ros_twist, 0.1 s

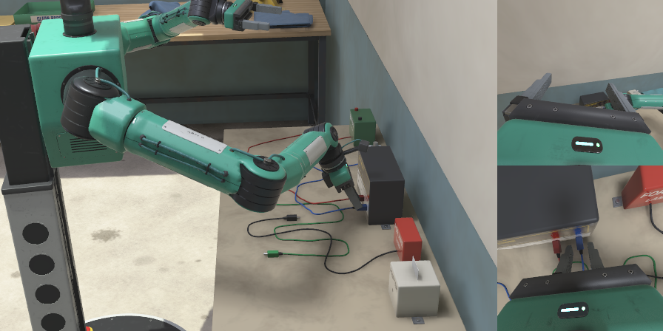R 716 -142 61, 46 -8 -88, -16 -99 0, 30. L 563 194 479, 88 -47 -7, -47 -87 -11, 110. Camera 198 -1704 993, 13 88 -45, 99 -17 -4

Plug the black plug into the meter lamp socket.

right_twist: {linear: {x: -0.166, y: 0.036, z: 0.116}, angular: {x: 0.00, y: 0.00, z: 0.00}}
right_gripper: {position: 0.030}
left_twist: {linear: {x: 0.000, y: 0.000, z: 0.000}, angular: {x: 0.00, y: 0.00, z: 0.00}}
left_gripper: {position: 0.110}
